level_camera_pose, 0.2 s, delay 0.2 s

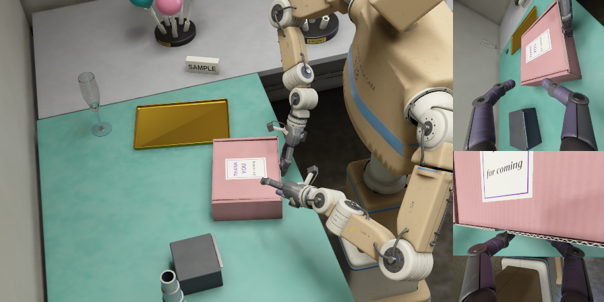R 65 1572 1363, -30 86 -41, 0 43 90, 45, tips 0 -31 146, 0 30 146. L 26 1432 1169, -59 50 64, 66 75 2, 45, tips 0 31 146, 0 -31 146. Base. Camera 1628, -5 73 68, 100 7 0
R516893591470586459500543590045t500500500i500500500 L506858542441550564566575502045t500500500i500500500 B500500500

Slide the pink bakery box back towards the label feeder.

R511892589470586459500543590045 L501860545443554561570572501045
